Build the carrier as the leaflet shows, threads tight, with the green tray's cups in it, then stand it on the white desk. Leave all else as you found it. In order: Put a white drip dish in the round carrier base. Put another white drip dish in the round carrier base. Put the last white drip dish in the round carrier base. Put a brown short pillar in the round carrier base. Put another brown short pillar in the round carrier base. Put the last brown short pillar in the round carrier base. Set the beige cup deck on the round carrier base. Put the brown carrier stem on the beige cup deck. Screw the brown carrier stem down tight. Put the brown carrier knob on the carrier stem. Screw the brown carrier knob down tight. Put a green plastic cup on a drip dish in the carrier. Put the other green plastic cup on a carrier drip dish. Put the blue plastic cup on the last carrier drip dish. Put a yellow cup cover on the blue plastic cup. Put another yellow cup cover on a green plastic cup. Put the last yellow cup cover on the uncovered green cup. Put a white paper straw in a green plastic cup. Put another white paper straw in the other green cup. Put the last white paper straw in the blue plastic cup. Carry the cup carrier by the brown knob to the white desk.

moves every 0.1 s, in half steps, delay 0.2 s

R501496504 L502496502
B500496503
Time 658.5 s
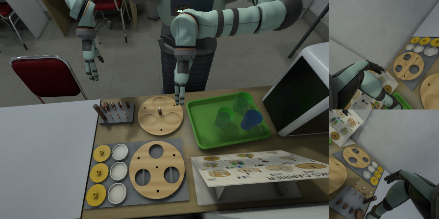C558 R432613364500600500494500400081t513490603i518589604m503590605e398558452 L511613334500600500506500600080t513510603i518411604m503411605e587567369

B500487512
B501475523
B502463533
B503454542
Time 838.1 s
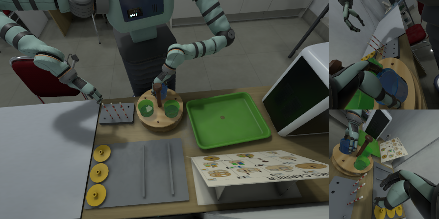C558 R425633342500600500586500449028t513520604i520560605m506560605e351554388 L489664378499600501576500565071t513504605i518417606m504424605e572625427

R498514484500504500500 Lt500481502i499509502m500507500
R498536463500506500500 Lt500492501i500504501m500503500
R496554445500510500500 Lt500501500i500499500m500499500
R494566430498512500500 Lt500501500
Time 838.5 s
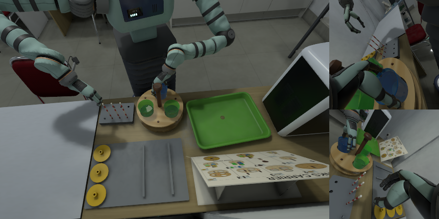C558 R425637338500600501585500447028t513520604i520560605m506560605e352557385 L489664378499600501576500565071t513504605i518417606m503423606e572626427

R491572426498514502500 Lt500501500i500499500m500498500
R491572426498516502500 L502494502t501500500m500498500
R493572424498516500500 L502474502t500502500m500495500
R491572424498516500500 L503456505t500502499i500498499m500489499
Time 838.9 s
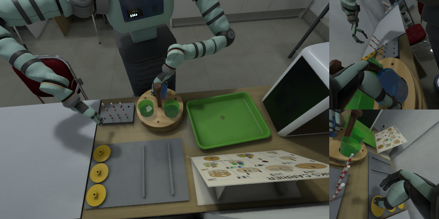C558 R423654322500600501579501439028t513520604i520560605m506560605e357569374 L489664378499600501576500565077t513508604i518415606m503421606e572625427

R491570426498518502500 L510454514500498500500i499497499m500490500
R491566430496516501500 L525462524500496500500i499496499m500494500
R494556448496512501500 L551472524500494500500
R496544471498508502500 L576478518500492500500
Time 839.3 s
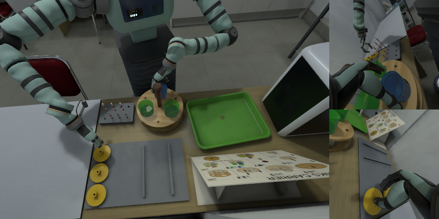C558 R421670306500600501571501430028t513520604i520560605m506560605e365583366 L492655380499600501575500566080t513510603i518412605m503411606e576621426

R498522488 L592476506500492500500
R500504498498502500500 L600474495500492500500
R500498502 L601472487500492498500
L597472485500492498500
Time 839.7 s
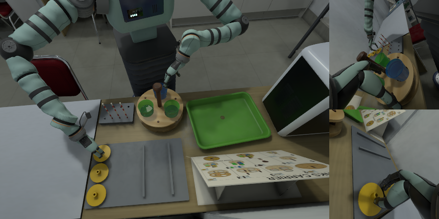C558 R421676302500600501569500427028t513520604i520560605m506560605e369588364 L511650381499600500571501571080t513510603i517412605m503410606e590611437

L597474485500492500500
L599474485500494500500
L597474487500496498500e524450540
L591476488500496498500
